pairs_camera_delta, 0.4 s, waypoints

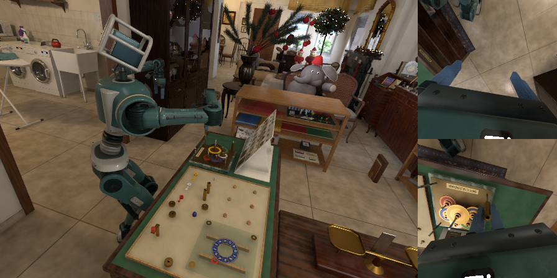R -16 -71 1318, -9 87 48, -14 -48 86, 15. L -348 -312 1515, -9 88 47, -53 -44 72, 110. Base. Camera 714, 9 -88 -47

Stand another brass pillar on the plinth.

R: position x=+0 y=+8 z=+3 grip=-15 | L: position x=+0 y=+0 z=+0 | base forward=+0 left=+0 turn_left=+0.0
